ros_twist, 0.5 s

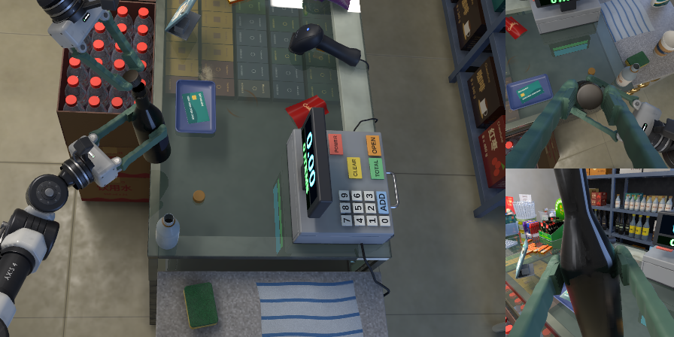R 641 44 1165, 74 67 -2, 66 -73 16, 60. L 605 59 1321, 59 -28 -75, -44 -90 -1, 30. Camera 663 -552 2309, 15 39 -91, 99 -3 15

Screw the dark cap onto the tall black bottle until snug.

right_twist: {linear: {x: -0.002, y: 0.000, z: 0.001}, angular: {x: 0.00, y: -0.01, z: 0.00}}
right_gripper: {position: 0.050}
left_twist: {linear: {x: 0.000, y: 0.000, z: 0.000}, angular: {x: 0.00, y: 0.00, z: 0.00}}
left_gripper: {position: 0.000}
